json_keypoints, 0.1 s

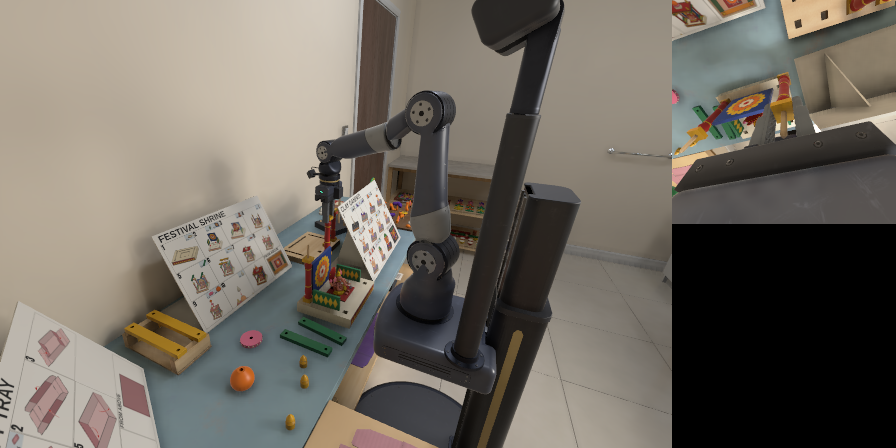R 424 -93 236, 1 0 -100, -1 -100 0, 25. Base. Camera -4 801 632, 37 -84 -39, -91 -42 3
{"arm": {"points": [422.8, -93.6, 355.5, 424.3, -70.8, 235.6, 424.0, -115.7, 235.5]}, "base": [0.0, 0.0, 0.000]}

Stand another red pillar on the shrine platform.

{"arm": {"points": [393.4, -72.6, 344.3, 394.6, -61.5, 224.4, 394.6, -83.4, 224.3]}, "base": [-0.1, -0.1, 0.000]}
